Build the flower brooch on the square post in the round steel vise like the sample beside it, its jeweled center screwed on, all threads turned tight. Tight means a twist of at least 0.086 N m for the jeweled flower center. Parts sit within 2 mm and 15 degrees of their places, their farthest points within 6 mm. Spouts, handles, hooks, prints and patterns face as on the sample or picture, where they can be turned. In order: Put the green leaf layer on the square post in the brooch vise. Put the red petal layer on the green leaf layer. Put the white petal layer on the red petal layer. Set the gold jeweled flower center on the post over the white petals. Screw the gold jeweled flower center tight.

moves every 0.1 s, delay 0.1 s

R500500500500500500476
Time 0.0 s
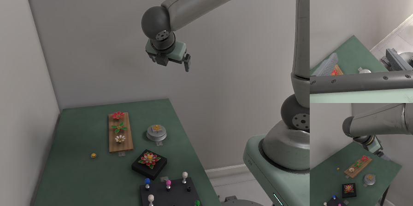C532 R513571427521570568590512459110e584495386

R498501500499495500500
R494504500498487500500
R489506499497482500500
R484509499497481500500
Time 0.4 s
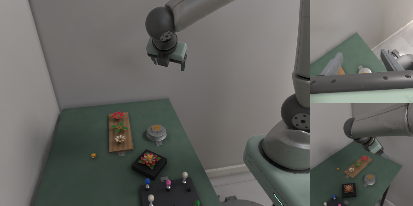C532 R511573427513572568595512470086e586494385

R479512498497481500500
R476515498497480499500
R472518498497480499500
R470520498498481499500
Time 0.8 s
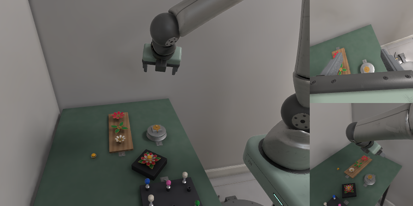C532 R503577426496574567599510495086e587494384

R470521498498481499500
R471522497497481499500
R471523498497481498500
R471523498498481498500
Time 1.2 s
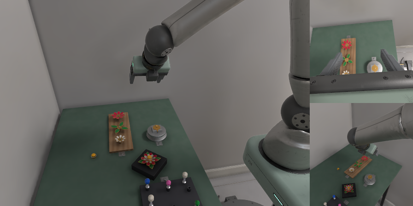C532 R490587425479577560597508524086e580496389

R472524498498480498500
R473525498498480498500
R474526499498481498500e482511521
R476527499499481498500
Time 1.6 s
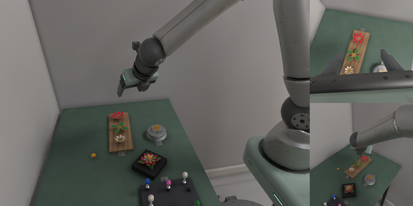C532 R476599425464580548584505554086e572499396

R478529499499481498500
R479530498499481498500
R482530498499481498500
R487529499500481497500
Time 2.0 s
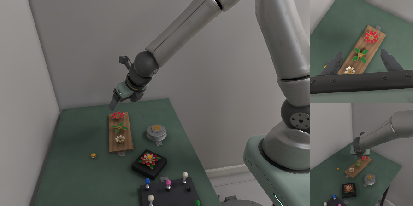C532 R466612424455582535565504576086e564506405

R491526500500481497500
R494522499500480497500
R497517499500480498500
R499512500500481498500
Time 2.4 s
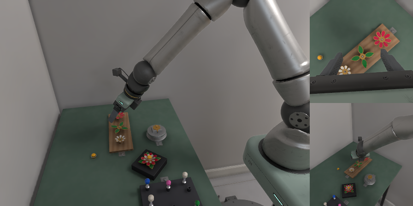C532 R462623424451585520540501592086e559512414

R499507500500486498500
R499503500
hold
hold
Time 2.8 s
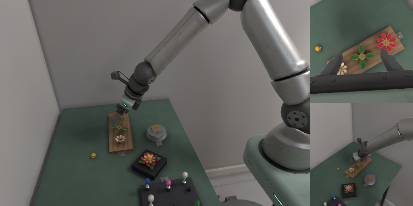C532 R462625424450586513524500597086e560516422

R500501500
R500508500
R499516501e491507502
R499522501e487509501
R499524501e484509496
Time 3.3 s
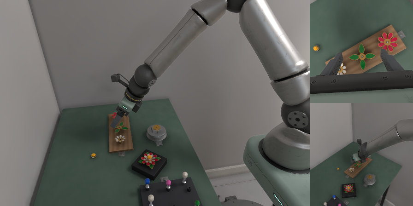C532 R462629424450586512525500597086e557517422

R499519499500499500500e487507495
R500512500
R500506500
hold
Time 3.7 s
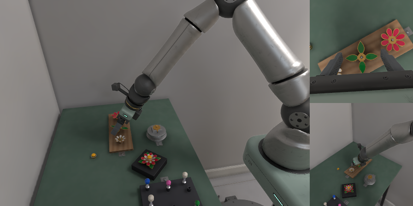C532 R462637424450586512524500597086e552520421

hold
R500500501500500500487
hold
hold
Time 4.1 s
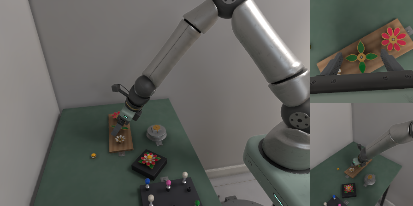C532 R462638424450586512524500597086e552521421

hold
hold
R500500500500500500494
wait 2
R501493499500501500500
R504486499500503500500
R514481499500506500500
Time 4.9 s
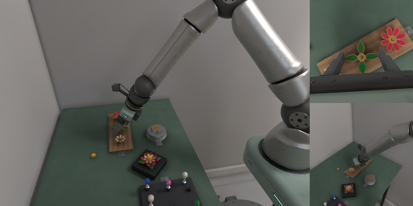C532 R462637424450586512524500597077e552520420

R525481498500508500500
R537483497500509500500
R545488496500509499500
R549493496500509499500e526478480
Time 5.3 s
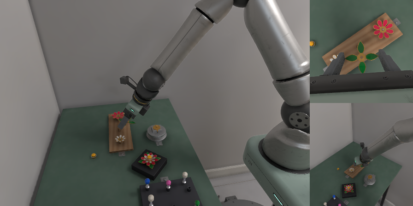C532 R472629423451586518535501594077e560511413

R548498495500509500500e525483486
R543502496500509500500e521488492
R535504497500509500500
R523507498500508499500
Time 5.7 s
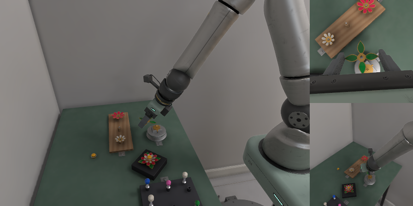C532 R492627421454586524547500588077e571503406

R513509499500506499500
R505507499500503500500
hold
R500500500
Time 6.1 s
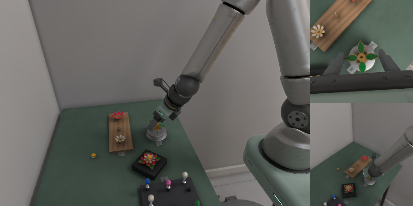C532 R499630420457586528555500584077e572502406

hold
hold
R500502500
R500504500500501500500
R500505500
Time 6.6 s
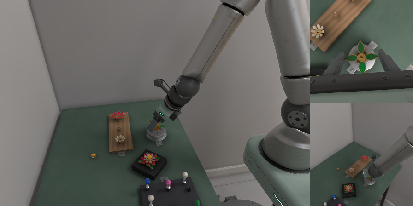C532 R499630420457586528555500583077e572503407

R499505500
R500505500
R500506500
R500506500
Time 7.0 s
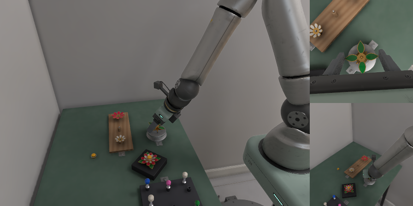C532 R499633420457586529556500583077e570504409

R500504500
R500500500
hold
hold
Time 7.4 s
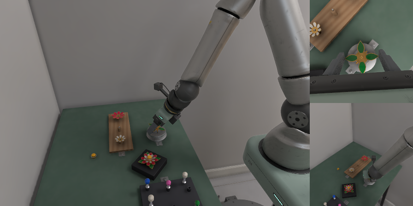C532 R499634420457586529556500583077e569505410

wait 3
R500500500500500500510
R500500500500500500509
hold
hold
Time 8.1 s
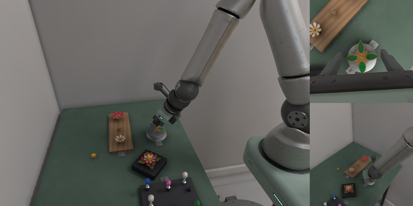C532 R499634420457586529556500583086e569505410

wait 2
R500493500500499500500
R497486502500499500478
R488484507500497500500
R477486513500495500500
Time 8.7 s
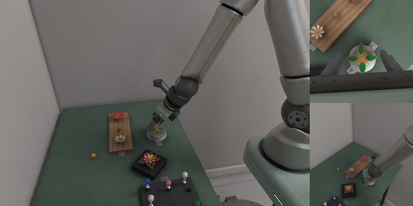C532 R499631420457586528555500583084e571503407

R467490519500495500500
R460493523500495500500
R457497524500495500500e482516520
R457500525500495500500e484521531
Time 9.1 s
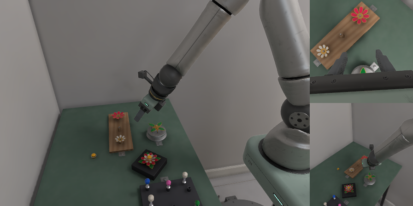C532 R483626430455586525548500588064e567505407

R458504525500495500500e484525535
R460506524500495501500
R465508520501495501500
R472511516501495500500
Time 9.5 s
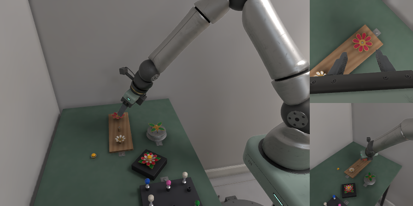C532 R465628441453586521542501591064e560515422

R482512510500494500500
R491511506500495501500
R496506502
hold
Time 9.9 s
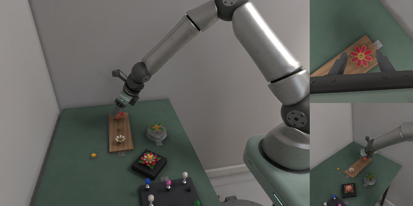C532 R458633445451585518535500594064e556524430

hold
R500507500500499500500
R500513500
R500514500
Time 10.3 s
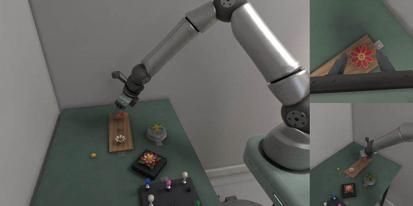C532 R458635445451585517534500594064e555525430

R500510500
R500506499
hold
R500500500
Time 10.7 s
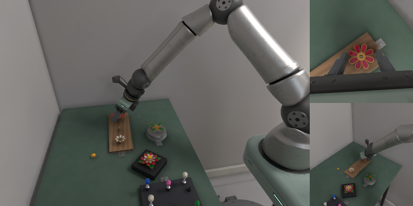C532 R458639445451585517534500594064e552527430

hold
R500500500500500500486
hold
hold
hold
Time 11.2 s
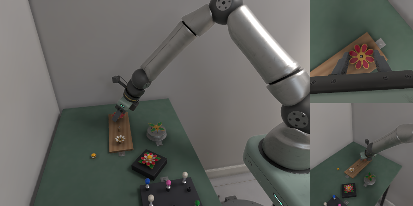C532 R458639445451585517534500594054e552527430

hold
R500500500500500500496
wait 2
R501493500500498500500
R503485498500496500500
R512481494500493500500
R521481487500490500500
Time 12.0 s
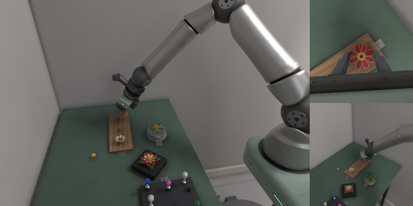C532 R459636444450585516531500595054e555525431

R532483482500489500500
R539487477500488500500
R542491475499488500500
R543495474499488499500
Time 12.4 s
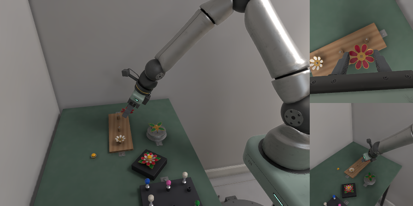C532 R469629438449585510518500598054e568517431

R543499474500488499500
R542501474500488500500
R537504478499488500500
R530507482499488500500
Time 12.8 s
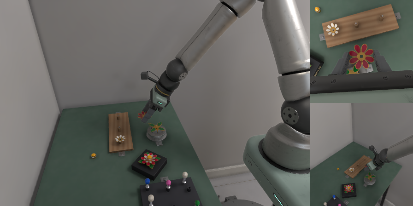C532 R490627425448585499497499600054e581509427

R520510488499489500500
R511511493500491499500
R504507498
hold
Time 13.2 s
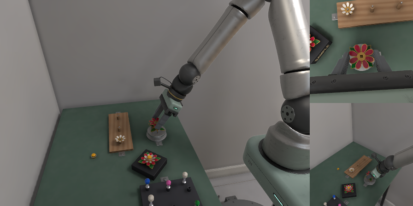C532 R500630420449586490481500598054e588512433

R500500500
hold
hold
R500502500499500501500
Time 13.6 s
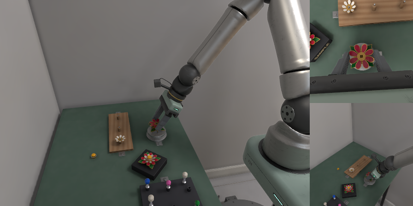C532 R500631419449586490480500598054e588512434

R500504500
R499505500
R499506500
R500506500
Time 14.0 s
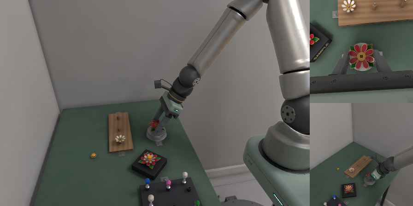C532 R500632419449585489480501598054e586512433

R500505500
R500504501
hold
hold
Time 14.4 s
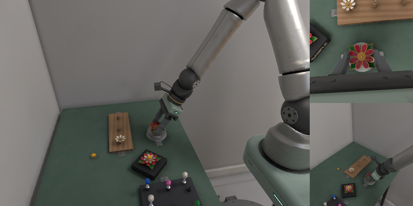C532 R499634419448585489480501598054e582510429

R500500500
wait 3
R500500500500500500510
R500500500500500500509
hold
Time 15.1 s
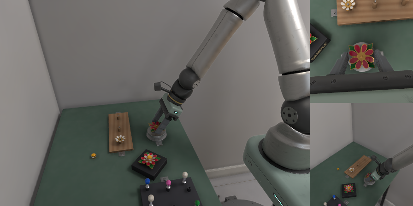C532 R499634419449585489480501598064e582510429

hold
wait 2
R500494500
R498487500
R490482497500501500500
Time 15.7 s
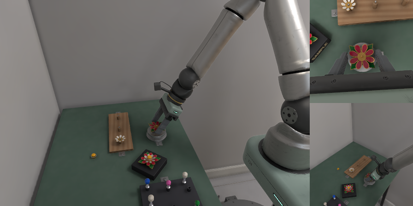C532 R499633419449585489480501598063e584511431

R478482491500502500487
R466488485500503500500
R457495483500503500500
R453501481500503499500
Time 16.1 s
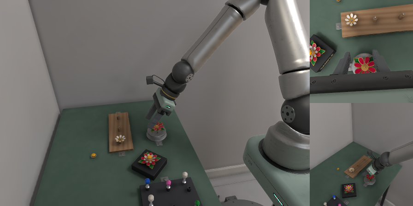C532 R491626416449585491483501599050e584513434

R456505482500504499500
R461508484500504500500
R469510487501503500500
R479511492501504500500
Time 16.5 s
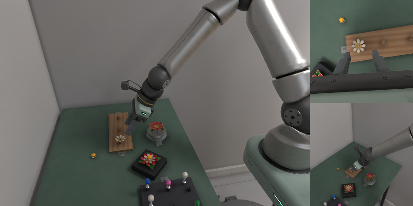C532 R471628408449586493488501599050e566517430

R488510496e483503489
R496505498500502501500e492502495
R499502500e498500498
R500500500500500500500e500500499
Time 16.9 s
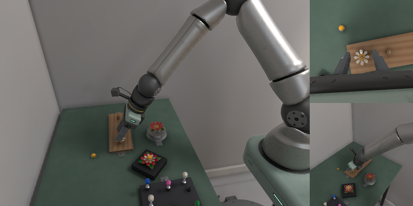C532 R465632406449586496493500600050e558519425

hold
hold
R500507500
R500513500
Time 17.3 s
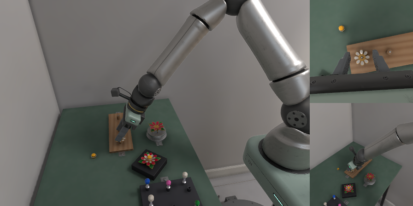C532 R465632406449586496493501600050e558519425

R500511499
hold
hold
hold
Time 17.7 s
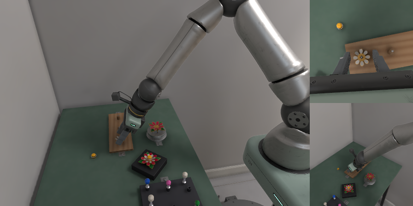C532 R465636406449586496493500600050e555520423

R500500500501500500487
hold
hold
hold
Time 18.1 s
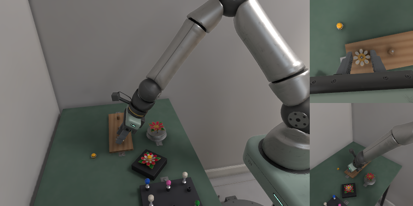C532 R465636406449586496492500600040e555520423

hold
R500500500500501500496
hold
R500500500
hold
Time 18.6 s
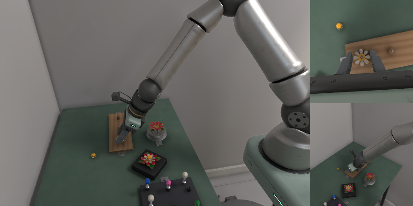C532 R465636406449586497493500600040e554519422

R500496500500501500500
R501490500500503500500
R507484503500507500500
R517481508500513500500
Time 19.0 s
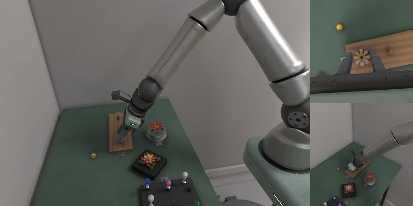C532 R465634406449586498495500600040e556518421

R529482513500516500500
R538486516500517500500e526475479
R543491519500517499500
R544496520500517499500
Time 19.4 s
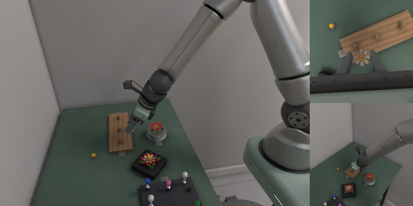C532 R474627410449586507514500599040e565508412

R541500518500517500500
R536503515500517500500
R527505511500516500500
R516508507501514500500
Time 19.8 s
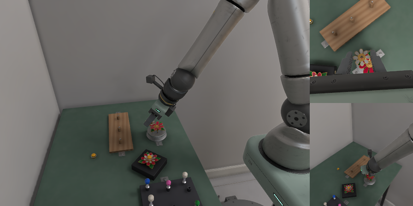C532 R495626418453586522542500591040e574502408

R508508504501510499500
R502504501500505499500
hold
R500500500
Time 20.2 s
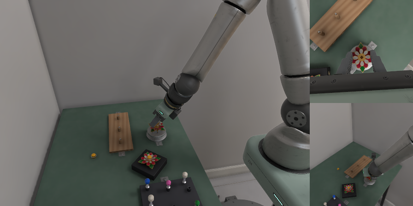C532 R499628420458586529555499583040e574502408

hold
R500501500
R500503500500499501500
R500505500
R500505500
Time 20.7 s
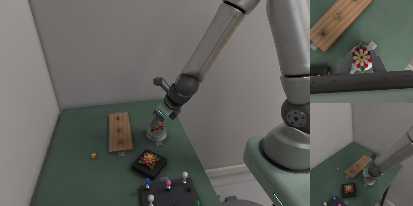C532 R499629420457586529555499584040e573503409

R499505500
R499505500
hold
R500502499
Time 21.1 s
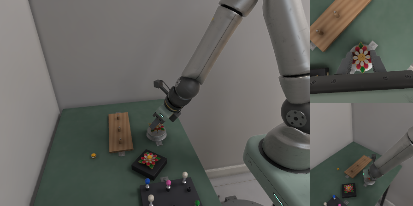C532 R499631420457585529555500584040e572504412

hold
hold
R500500500500500500500
hold
hold
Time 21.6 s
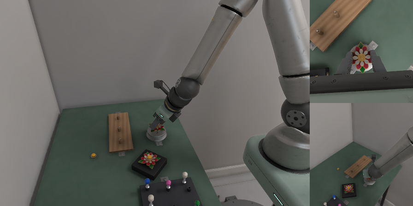C532 R499631420456585529555500584040e572504412

hold
R500500500500500500510
R500500500500500500509
hold
hold
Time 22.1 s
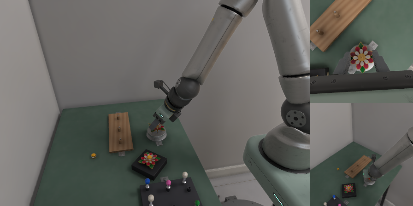C532 R499631420457585529555500584049e572504412

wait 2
R499494500499500498500
R497487498498500497478
R488485493497500496500
R479487489496499494500e496501499
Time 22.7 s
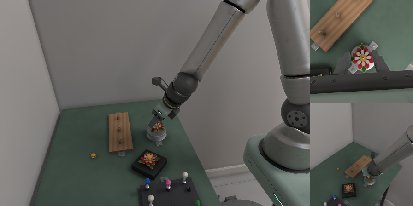C532 R499628420458587528555500584049e573502408

R469490483496499493500e489509514
R462495478495499492500
R457499473494498492500
R456502473494499492500
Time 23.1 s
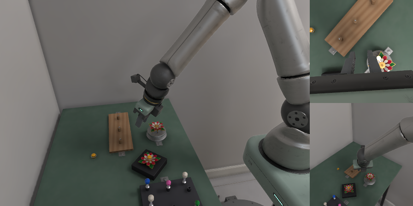C532 R483624411468593520553500585027e568506411

R455505474495499492500
R454508474495499492500
R456510474495499492500
R457514475496499492500
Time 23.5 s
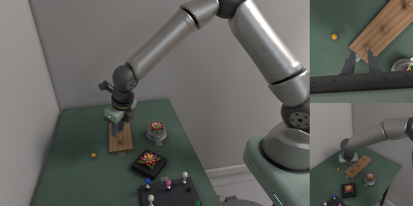C532 R463626400480597512552500585027e550520418

R460517478496499493500e459544496
R466519482495499493500
R477519488495499492500
R487518492495499492500
